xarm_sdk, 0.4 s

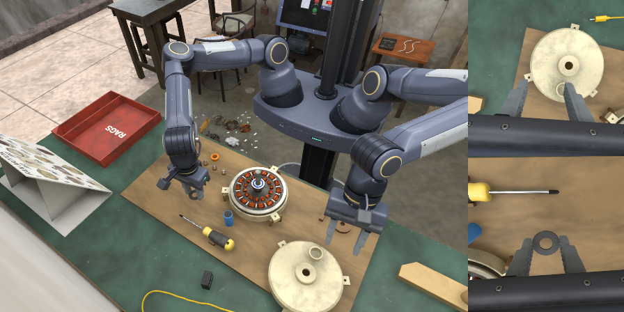R 588 -159 934, 0 0 -100, 8 -100 0, 36. L 569 274 1046, 34 5 -94, 14 -99 0, 49. Base. Camera 917 270 1673, -52 -41 -75, -56 83 -7
right.set_servo_cartesian([588.0, -158.5, 933.7, 179.9, -0.2, 4.5])
right.set_gripper_position(279)
left.set_servo_cartesian([568.9, 273.7, 1045.8, -179.8, -20.3, 8.3])
left.set_gripper_position(378)
base.move(0.0, 0.0, 0.0)

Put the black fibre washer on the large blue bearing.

right.set_servo_cartesian([565.3, -130.3, 1018.7, 179.9, -0.1, 4.4])
right.set_gripper_position(4)
left.set_servo_cartesian([568.9, 273.7, 1045.5, -179.8, -20.3, 8.3])
